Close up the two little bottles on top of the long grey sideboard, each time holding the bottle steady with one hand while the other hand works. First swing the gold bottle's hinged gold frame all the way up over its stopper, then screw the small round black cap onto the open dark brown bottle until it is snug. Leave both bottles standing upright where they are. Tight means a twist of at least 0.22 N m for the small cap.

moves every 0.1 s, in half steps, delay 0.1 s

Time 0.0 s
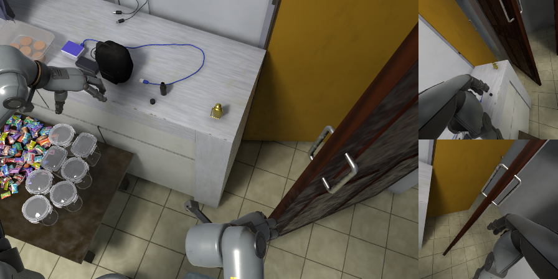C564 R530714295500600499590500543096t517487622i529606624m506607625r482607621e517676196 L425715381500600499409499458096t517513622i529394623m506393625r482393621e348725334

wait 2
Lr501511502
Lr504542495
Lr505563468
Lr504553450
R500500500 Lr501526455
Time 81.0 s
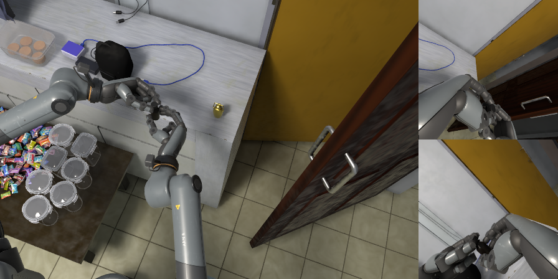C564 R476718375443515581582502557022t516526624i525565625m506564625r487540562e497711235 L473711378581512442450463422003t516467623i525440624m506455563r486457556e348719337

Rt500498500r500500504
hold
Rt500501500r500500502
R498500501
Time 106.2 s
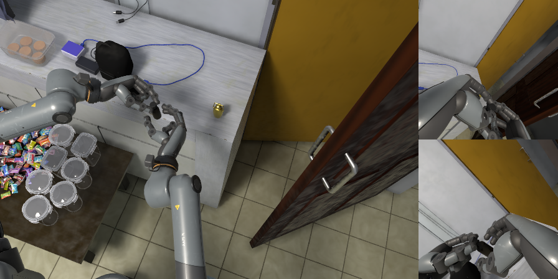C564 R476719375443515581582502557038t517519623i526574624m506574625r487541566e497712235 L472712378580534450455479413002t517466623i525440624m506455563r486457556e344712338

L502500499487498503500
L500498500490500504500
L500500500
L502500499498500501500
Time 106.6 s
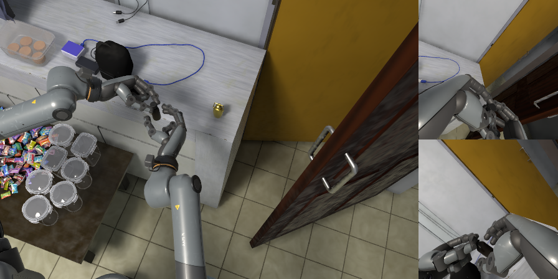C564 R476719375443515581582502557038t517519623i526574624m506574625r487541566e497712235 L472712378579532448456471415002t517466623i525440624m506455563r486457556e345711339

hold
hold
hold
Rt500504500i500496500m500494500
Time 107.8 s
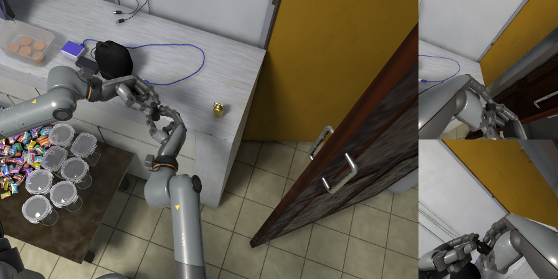C564 R476719375443515581582502557020t517527624i525564624m506563625r487541566e497712235 L472712378579532448456471415002t517466623i525440624m506455563r486457556e345711339

Rt500499500i500496500
Rt500503499i500499499m500497499
Rt501509498i500496499m500494499r500500498
Rt502516496i500494498m500492498r500500497
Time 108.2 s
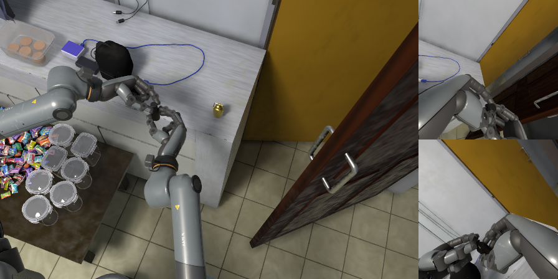C564 R476719375443515581582502557019t517528623i525564624m506563624r487541566e497712235 L472712378579532448456471415002t517466623i525440624m506455563r486457556e345711339

Rt502516496i499493498
Ri499492498m500492497r500500497
Rr500500497
hold
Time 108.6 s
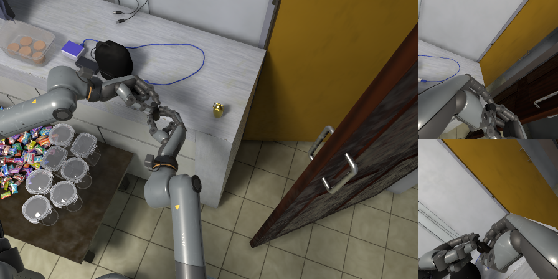C564 R476719375443515581582502557017t517529623i525563625m506562624r487541562e497712235 L472712378579532448456471415002t517466623i525440624m506455563r486457556e345711339

Rr500500497
hold
hold
Rt503524492i499489496m500488495r500501498
Rt504532487i499485494m500484493
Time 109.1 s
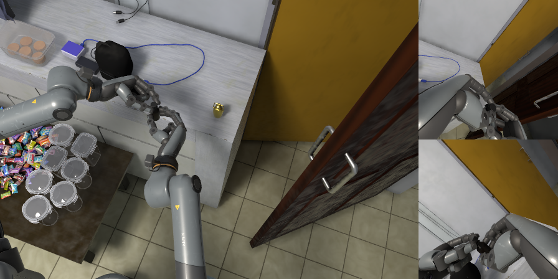C564 R476719375443515581582502557017t517529623i525563625m506562624r487541559e497712235 L472712378579532448456471415002t517466623i525440624m506455563r486457556e345711339

Ri499484494r500501498
Rt504532486i499484494m500484492r500501499
Rt503521490m500490495r500501499 Lt506483494
Rt503515493i499490497m500493498
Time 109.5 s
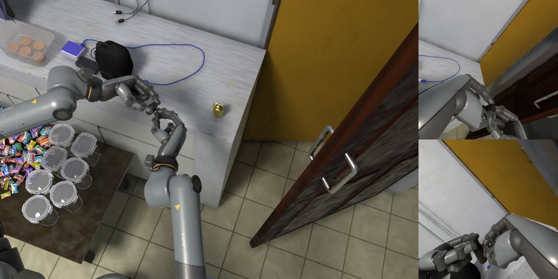C564 R476719375443515581582502557000t517547618i524555622m506551620r487542557e497712235 L472712378579532448456471415002t516466623i525440624m506455563r486457556e345711339

Rt499487506i500505503m500506505r500498510
Rt499492505i500502502m500503504
Rt499494504i500499501m500501503
Rt500490502i500504500m500508501
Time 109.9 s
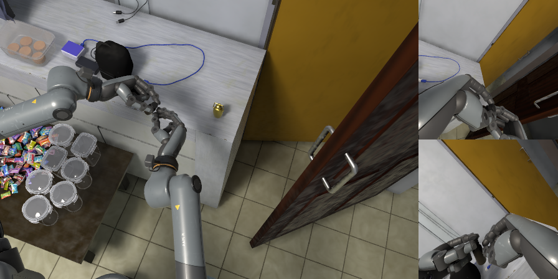C564 R476719375443515581582502557000t517541622i524558624m506554623r487540564e497712235 L472712378579532448456471415002t517466623i525440624m506455563r486457556e345711339

Rt500484500i501510500m500514500
Rt501477500i502516500m500519500
Rt501478499i501514500m500514500
Rt500490500
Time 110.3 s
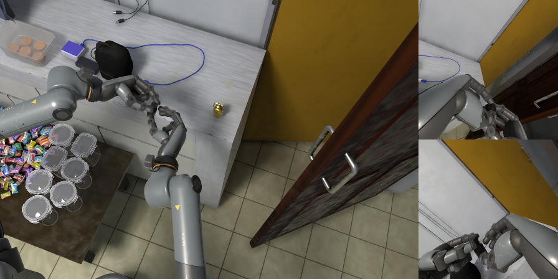C564 R476719375443515581582502557030t517522623i525568624m506569624r487540567e497712235 L472712378579532448456471415002t518466623i525440624m506455563r486457556e345711339

Rt499500500
Rt499505500
Rt500504500
hold
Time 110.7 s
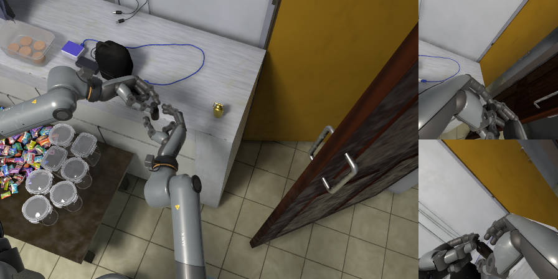C564 R476719375443515581582502557039t516518623i526574624m506574624r487540567e497712235 L472712378579532448456471415002t518466623i525440624m506455563r486457556e345711339

hold
R500498500501500502500 L500500500497500497500t504483494
R500500500503500503500 L500500500495500494500
R497502500502502506500 L500502500492498491500
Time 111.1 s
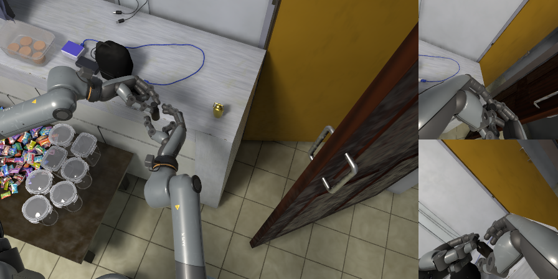C564 R476719375443515581582502557038t517519623i526574624m506574624r487540567e497712235 L472712378580531448456470415002t518466623i525440624m506455563r486457556e345711339

R497502500505502509500 L500502500491498487500
R498500501508500509500 L499502498488500484500
R497502503508500509500 L499502498487500482500
R497502503505502509500 L500504500487498482500
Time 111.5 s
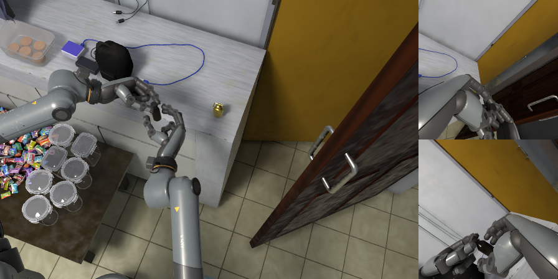C564 R475719375443508582582504557038t517519623i526574624m506574624r487540567e495716235 L472712378582520447454469417002t517466623i525440624m506455563r486457556e345716337

R497502503505502509500 L500504500488498484500
R496502501508500509500 L500504497488498484500
R497502500508500509500 L500504497490500485500
R497502500505500506500 L502502499491500489500
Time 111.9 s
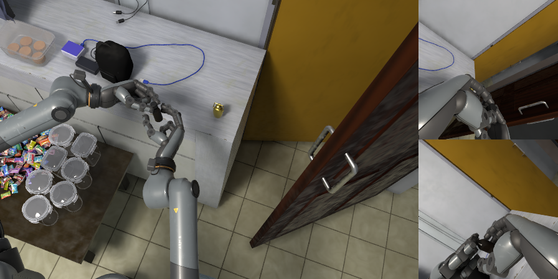C564 R474719376443499582582507557038t517519623i526574624m506574624r487540567e491721235 L473712378585502447450467420002t517466623i525440624m506455563r486457556e347724333

R498500501503500503500 L500500500493500492500
hold
hold
Lt503483494
